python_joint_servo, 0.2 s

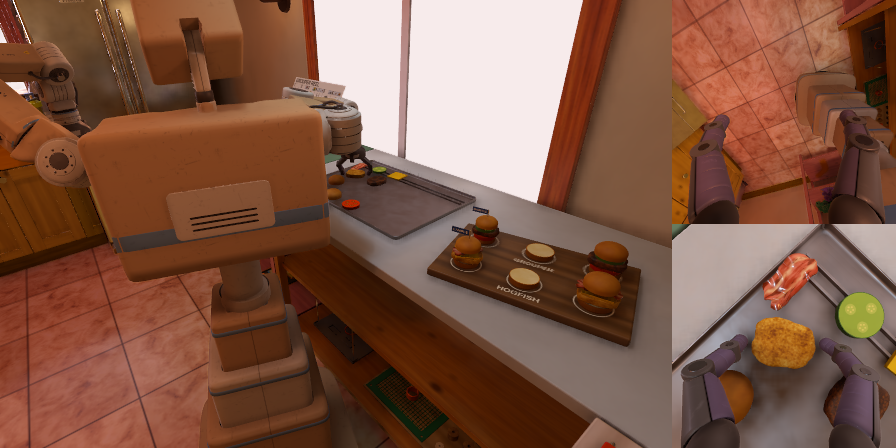R joints 95 -16 106 86 54 -16 -43, 529 -463 20, 44 -20 -88, -42 -91 0, 85, tips 0 -51 146, 0 50 146. L joints -22 136 38 115 -74 38 -124, 330 371 209, 0 0 -100, 0 -100 0, 126, tips 0 75 146, 0 -74 147. Torso joints 481. Base. Camera -811 -58 572, 85 -20 -49, -26 -97 -5
right.servo_j([1.654, -0.278, 1.854, 1.494, 0.946, -0.283, -0.751])
right.gripper.move(0.085)
right.move_thumb(0.000, -0.051, 0.146)
right.move_index(0.000, 0.050, 0.146)
left.servo_j([-0.390, 2.372, 0.656, 2.013, -1.285, 0.672, -2.169])
left.gripper.move(0.126)
left.move_thumb(0.000, 0.075, 0.146)
left.move_index(0.000, -0.074, 0.147)
torso.move(0.481)
base.move(0.000, 0.000, 0.000)

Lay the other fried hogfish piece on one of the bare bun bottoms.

right.servo_j([1.653, -0.276, 1.853, 1.493, 0.947, -0.283, -0.752])
right.gripper.move(0.078)
right.move_thumb(0.000, -0.044, 0.146)
right.move_index(0.000, 0.045, 0.146)
